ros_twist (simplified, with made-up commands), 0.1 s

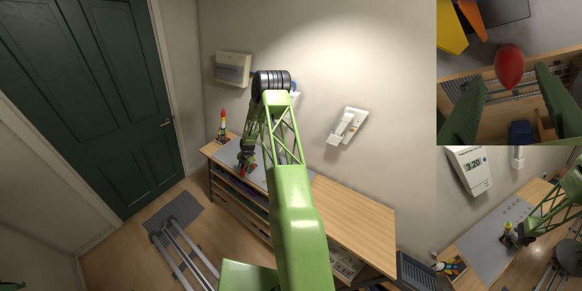R 807 160 81, 0 0 -100, -52 -85 0, 55. Base. Camera 24 210 931, 76 14 -63, 18 -98 0

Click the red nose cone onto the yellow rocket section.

twist: {linear: {x: 0.000, y: -0.001, z: -0.096}, angular: {x: 0.00, y: 0.00, z: 0.00}}
gripper: {position: 0.056}
cmd_vel: {linear: {x: 0.000, y: 0.000}, angular: {z: 0.00}}
